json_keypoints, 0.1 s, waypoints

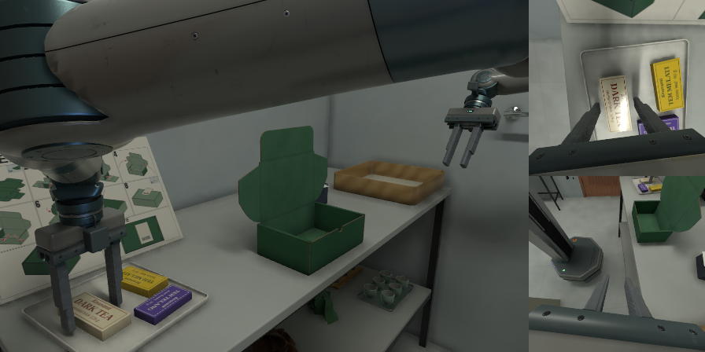R 488 -438 961, -3 58 -82, 100 -3 -6, 36. L 672 483 785, 0 0 -100, 32 -95 0, 78. Base. Camera 55 605 1161, 75 -61 -24, -63 -78 1
{"right": {"points": [491.9, -506.9, 1058.8, 460.1, -436.7, 962.7, 516.0, -438.5, 959.1]}, "left": {"points": [671.4, 483.2, 905.0, 687.6, 436.5, 785.2, 655.9, 529.1, 784.8]}, "base": [0.0, 0.0, 0.000]}

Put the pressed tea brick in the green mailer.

{"right": {"points": [491.5, -506.9, 1058.8, 459.9, -436.3, 962.9, 515.7, -438.5, 959.3]}, "left": {"points": [670.9, 482.6, 899.8, 687.2, 436.2, 779.9, 655.9, 528.9, 779.7]}, "base": [0.0, -0.1, 0.000]}
